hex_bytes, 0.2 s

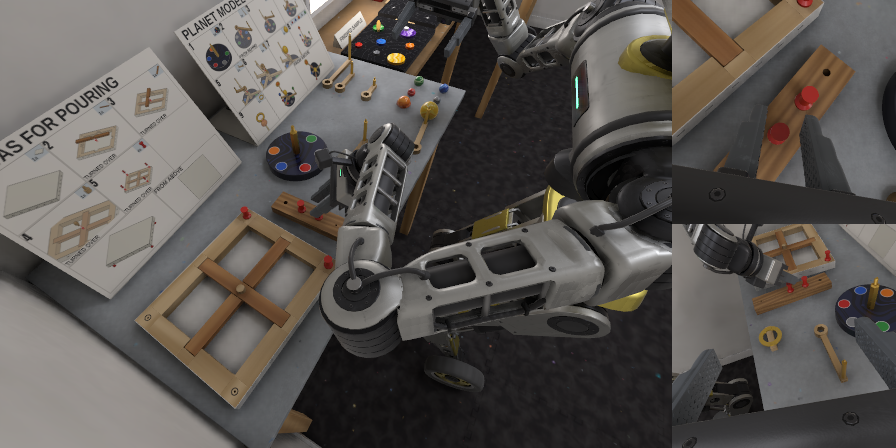R 167 341 663, -55 46 -70, -78 1 62, 110. L -52 534 395, -64 77 1, 1 0 100, 29. Base. Camera 604, -2 84 54, 100 2 0

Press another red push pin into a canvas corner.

8008008008008008000007927FE88B800800800BD6800800800
